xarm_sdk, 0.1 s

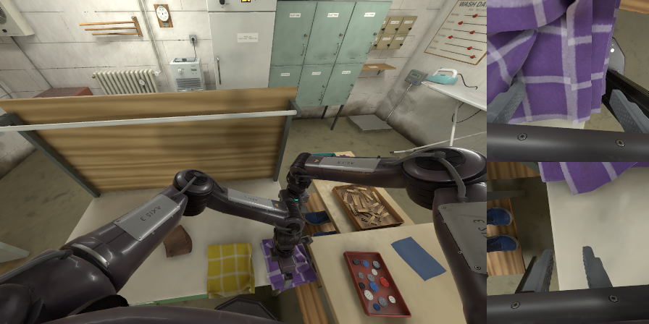R 535 -136 886, -1 0 -100, -27 96 0, 36. L 313 -106 827, -21 -6 -98, -94 -27 22, 107. Base. Head 9 45. Camera 137 11 1551, 70 11 -71, 15 -99 0
right.set_servo_cartesian([534.8, -135.7, 886.2, 179.9, -0.3, -164.1])
right.set_gripper_position(279)
left.set_servo_cartesian([313.5, -106.4, 827.5, 167.3, -0.2, -73.9])
left.set_gripper_position(826)
base.move(0.0, 0.0, 0.0)
head.move(8.5, 44.6)

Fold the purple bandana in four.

right.set_servo_cartesian([534.9, -136.0, 886.1, 179.9, -0.3, -164.1])
left.set_servo_cartesian([301.0, -108.3, 826.7, 164.7, -0.3, -73.8])
base.move(-0.1, 0.2, 0.0)
